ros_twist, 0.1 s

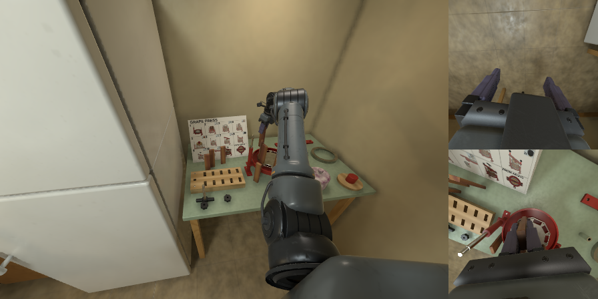R -2 -913 1001, 15 -11 -98, -67 -74 -2, 17. L 350 160 691, 0 0 -100, 0 -100 0, 94. Base. Head -85 37. Camera 167 -87 1465, 6 -80 -60, -100 -8 0

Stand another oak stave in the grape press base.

right_twist: {linear: {x: -0.203, y: -0.012, z: -0.025}, angular: {x: -0.09, y: -0.06, z: 0.67}}
right_gripper: {position: 0.000}
left_twist: {linear: {x: 0.000, y: 0.000, z: 0.000}, angular: {x: 0.00, y: 0.00, z: 0.00}}
left_gripper: {position: 0.094}
cmd_vel: {linear: {x: 0.000, y: 0.000}, angular: {z: 0.00}}
head: {pan: 0.00, tilt: 0.00}
